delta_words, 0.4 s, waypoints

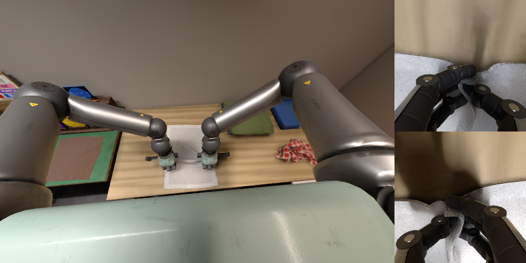R 58 703 230, 1 100 -4, 8 -4 -100, 2, tips 0 -12 144, 23 -8 142, 0 8 147, -23 -3 143. L -144 703 222, 0 100 -4, -8 4 100, 2, tips 0 13 142, 23 10 141, 0 -7 147, -23 5 143. Base. Head -5 58. Camera 1483, 0 85 53, 100 0 0

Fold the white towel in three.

R left 1 up 19 away 9 tipaway 2 close 2t500524487i500497498m500482492r500494497 L left 1 up 20 away 10 tipaway 3 close 2t500480489i500503498m500517492r500507496 B500500500
